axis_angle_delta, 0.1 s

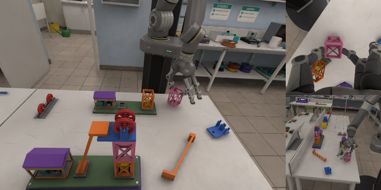R 360 190 114, 0 0 -100, 50 86 0, 50, tips 0 -38 175, 30 113 166, 0 36 178, -30 111 168. Camera 1021 162 521, -79 -19 -59, -29 95 8

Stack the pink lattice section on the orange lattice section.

position: 0.0 0.0 2.2; rotation: -0.18 -0.81 0.56 0.2; gripper: 3.5; thumb: 0.0 0.9 -0.2; index: 0.0 -0.8 0.5; middle: 0.0 -1.3 -0.3; ring: 0.0 -0.6 0.4
